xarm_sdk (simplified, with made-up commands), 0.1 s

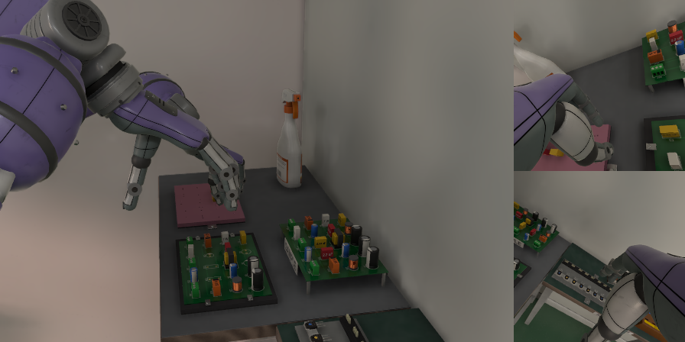R 459 -238 285, 0 0 -100, 100 0 0, 96, tips 15 -12 123, 21 106 124, 4 106 125, -13 107 122. L 556 204 81, 1 0 -100, -86 -50 0, 14, tips 15 -26 124, 15 -67 125, 6 -43 74, -10 -40 66. Base. Camera 467 -822 546, 14 92 -37, 99 -15 -1
right.set_servo_cartesian([458.8, -238.0, 284.8, 180.0, 0.0, 90.0])
right.set_gripper_position(850)
right.move_thumb(14.9, -12.0, 123.1)
right.move_index(21.1, 105.6, 124.2)
right.move_middle(3.9, 106.3, 125.3)
right.move_ring(-12.5, 106.7, 121.6)
left.set_servo_cartesian([555.9, 204.3, 81.1, -179.7, -0.2, -59.8])
left.set_gripper_position(125)
left.move_thumb(14.8, -26.3, 124.0)
left.move_index(15.2, -67.4, 125.2)
left.move_middle(6.5, -43.3, 73.8)
left.move_ring(-9.9, -40.3, 66.1)
base.move(0.0, 0.0, 0.0)

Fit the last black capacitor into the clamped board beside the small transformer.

right.set_servo_cartesian([458.7, -238.0, 284.7, 180.0, 0.0, 90.0])
left.set_servo_cartesian([560.0, 257.1, 81.1, -179.6, 0.3, -50.3])
left.set_gripper_position(128)
left.move_thumb(14.9, -25.9, 124.1)
left.move_index(15.2, -67.9, 125.1)
left.move_middle(6.4, -43.7, 73.6)
left.move_ring(-9.8, -40.5, 65.4)
base.move(0.2, 0.0, 0.0)
